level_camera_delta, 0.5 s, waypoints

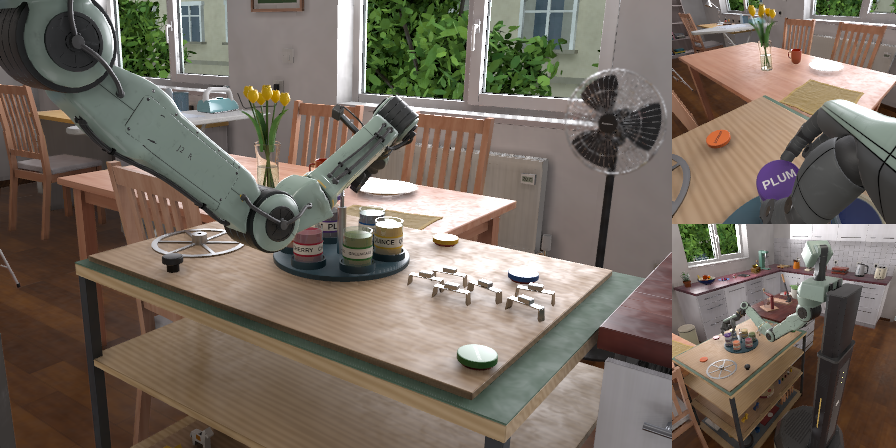R -10 328 1402, -57 82 11, 19 0 98, 32, tips 20 20 149, 20 89 150, 8 54 75, -13 52 67. Base. Camera 457, 0 27 96, 100 -1 0

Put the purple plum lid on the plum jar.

R501517499500500500487t500499500i500501500m500499501r500500500 B500500500
